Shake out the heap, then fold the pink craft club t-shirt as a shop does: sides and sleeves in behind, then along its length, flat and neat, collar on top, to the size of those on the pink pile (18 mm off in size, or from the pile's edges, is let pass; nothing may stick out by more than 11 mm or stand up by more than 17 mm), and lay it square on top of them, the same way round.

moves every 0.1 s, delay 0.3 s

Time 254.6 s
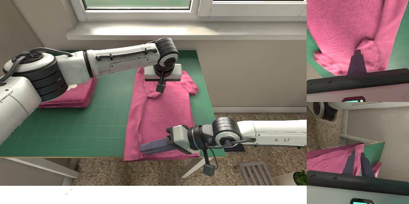C555 R495626287418557500443418500019e620562272 L512625356500595530400500500000e445552302 E500555

L500490499
L500491499
L500493499
L500495499
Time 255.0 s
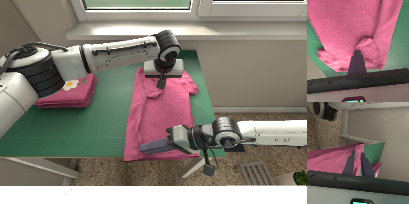C555 R495626287418557500443418500019e620562272 L513620355500595530400500500000e444550303 E500555

L500496500
hold
hold
hold
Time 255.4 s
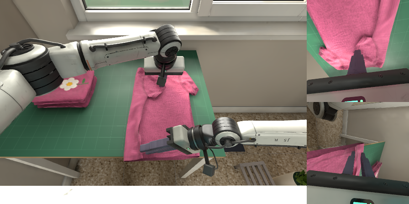C555 R495626287418557500443418500019e620562272 L513617354500595530400500500000e444549303 E500555

L497500503
L492500506
L486500511
L482501515
L479502519
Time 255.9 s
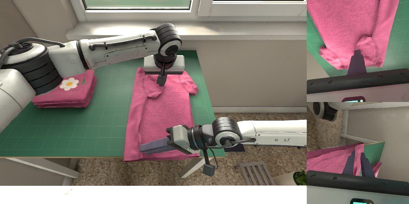C555 R495626287418557500443418500019e620562272 L512616355500595530400500501000e443549303 E500555

L477502520e489497500
L477503520e490497500
L478504519e492499500
L480505518
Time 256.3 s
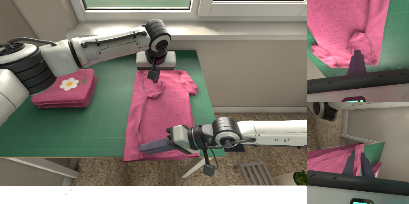C555 R495626287418557500443418500019e620562272 L504617362500595530400500501000e439548303 E500555

L482505517
L485507515
L488507514
L490508512
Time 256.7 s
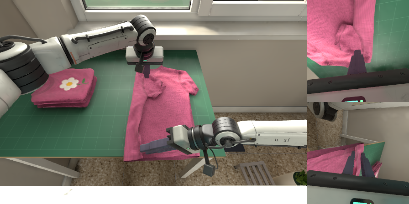C555 R495626287418557500443418500019e620562272 L494619370500595530400500500000e436548303 E500555

L493509511
L495511509
L496512508
L497515507
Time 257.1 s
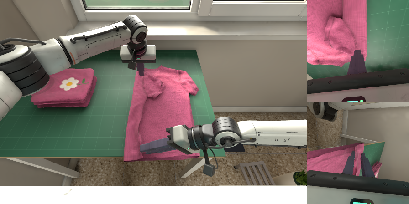C555 R495626287418557500443418500019e620562272 L489622376500595530400500500000e437550302 E500555

L499516505
L500514503
L500510501
L500505501
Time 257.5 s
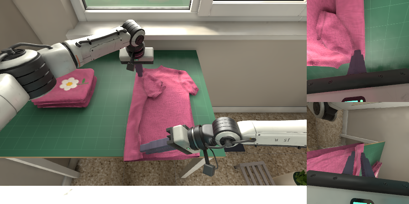C555 R495626287418557500443418500019e620562272 L488628379500595530400500501000e440553302 E500555

hold
L500500500
hold
hold
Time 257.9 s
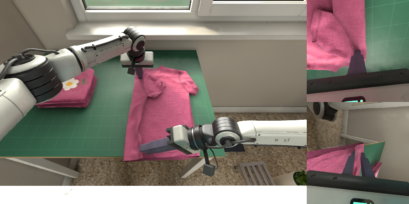C555 R495626287418557500443418500019e620562272 L488631380500595530400500500000e442554302 E500555

L498500500
L496500500
L494500501
L493500501
L492500501
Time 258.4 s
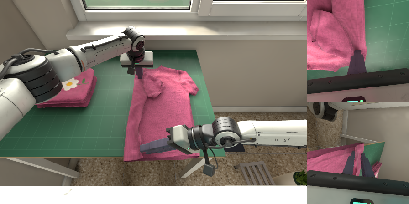C555 R495626287418557500443418500019e620562272 L487631380500595530400500500000e441554302 E500555

L492500500
L493500500
L495501500
L497501500
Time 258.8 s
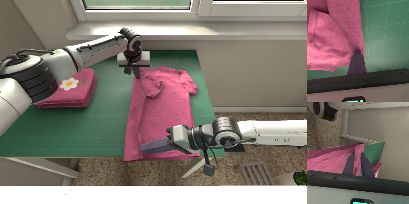C555 R495626287418557500443418500019e620562272 L484631380500595530400500501000e438554301 E500555

hold
hold
L500495500
L500490500
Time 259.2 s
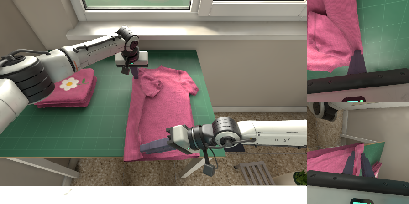C555 R495626287418557500443418500019e620562272 L482631380500595530400500500000e437554301 E500555

L500484498
L501479496e491487502
L502477493
L502479491
L504481487
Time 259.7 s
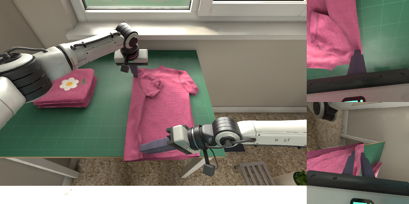C555 R495626287418557500443418500019e620562272 L482626380500595530400500500000e434551302 E500555

L505481484
L506482481
L506484478
L508487476
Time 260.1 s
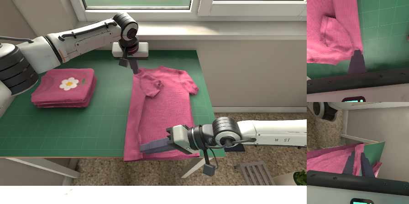C555 R495626287418557500443418500019e620562272 L484617375500595531400500500000e429547302 E500555

L508489477
L506492481
L504496486
L502499493e498495500
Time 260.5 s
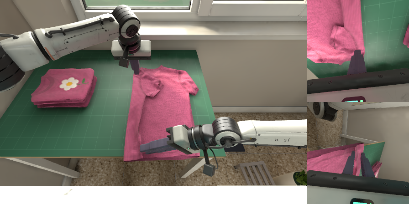C555 R495626287418557500443418500019e620562272 L487610365500595531400500501000e425545301 E500555

L501500498e501496501
hold
hold
R504498500500500499500
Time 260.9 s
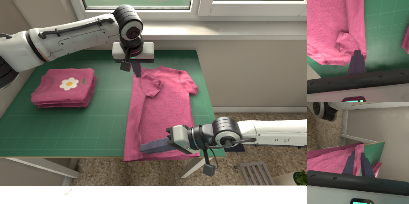C555 R495626287418557500443418500019e620562272 L488609361500595531400500500000e424544301 E500555

R508495500500500497500
R512491501500500495500
R516488502500500494500
R522486504500500493500
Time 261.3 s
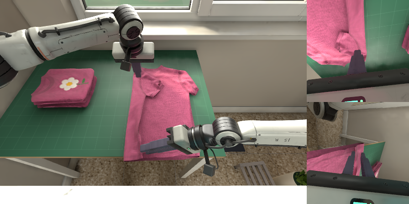C555 R496625287419558500442419500019e621561272 L488609361500595530400500500000e424544301 E500555

R526483505500500491500
R530480508500500489500
R533479511500499487500e510471496 L500500499
R534480513499499486500e507473498 L500500497499500500500
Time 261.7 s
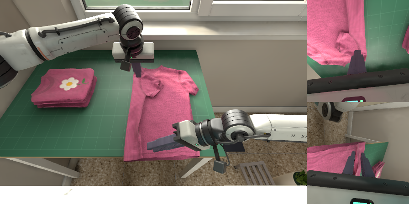C555 R504620288425566500434425500019e626553269 L488609361500595530400500500000e424544301 E500555

R534482514499500486500e505476498 L501499493
R534486516500500486500 L502498488497500500500
R533489518500500486500 L503497484496500500500
R531493519500500486500 L503497480495500500500
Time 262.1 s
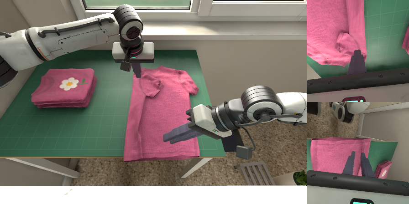C555 R519611293439579500421439500019e630542267 L488609360500596529400500500000e423544301 E500555

R530497520500499486500 L505497475494500500500
R530499523500499487500 L507498470493500500500
R531500527500500487500 L508498467492500500500
R531500532500500487500 L510498466491500500500
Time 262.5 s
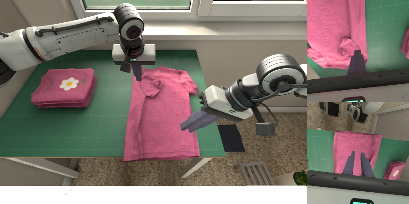C555 R533606300457590500410457500019e629536268 L489607352500597524400500501000e423544301 E500555

R530500535500500487500 L511499466491500500500e507500502
R528501537500500487500 L512500467491500500500e507499502
R525501538501500487500 L513499468491500500510
R520500539501500487500e480491522 L514500470493500500507
